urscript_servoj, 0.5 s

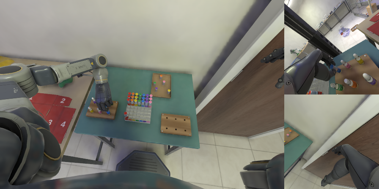R joints 82 75 -54 100 73 -90 8, 451 -420 1210, 0 0 -100, 100 0 0, 96, tips 15 -12 123, 21 106 124, 4 106 125, -13 107 122, -28 104 102. L joints 43 73 -109 68 -66 103 36, 358 234 946, -19 -13 -97, 96 18 -22, 8, tips 15 -36 124, 24 -60 125, 6 -57 125, -10 -40 59, -21 -40 54. Torso joints 702. Base. Head 7 59. Camera 100 7 1548, 51 6 -86, 12 -99 0
servoj([1.4241, 1.3137, -0.9457, 1.7507, 1.2762, -1.5794, 0.1443]) # right
rq_move(0) # right
set_thumb([0.015, -0.012, 0.123]) # right
set_index([0.021, 0.106, 0.124]) # right
set_middle([0.004, 0.106, 0.125]) # right
set_ring([-0.013, 0.107, 0.122]) # right
set_little([-0.028, 0.104, 0.102]) # right
servoj([0.7562, 1.2725, -1.8987, 1.1877, -1.1452, 1.8024, 0.6245]) # left
rq_move(235) # left
set_thumb([0.015, -0.036, 0.124]) # left
set_index([0.024, -0.060, 0.125]) # left
set_middle([0.006, -0.057, 0.125]) # left
set_ring([-0.010, -0.040, 0.059]) # left
set_little([-0.021, -0.040, 0.054]) # left
set_torso([0.702])
set_base([0.000, 0.000, 0.0000])
set_head([0.1182, 1.0281])

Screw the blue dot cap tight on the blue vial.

servoj([1.4205, 1.3176, -0.9445, 1.7459, 1.2775, -1.5803, 0.1447]) # right
servoj([0.3356, 1.4459, -2.1631, 1.3801, -1.4057, 1.8107, 0.0606]) # left
rq_move(255) # left
set_thumb([0.016, -0.051, 0.119]) # left
set_index([0.021, -0.047, 0.120]) # left
set_middle([0.005, -0.049, 0.121]) # left
set_ring([-0.010, -0.042, 0.057]) # left
set_little([-0.021, -0.042, 0.051]) # left
set_torso([0.701])
set_base([0.000, 0.000, 0.0005])
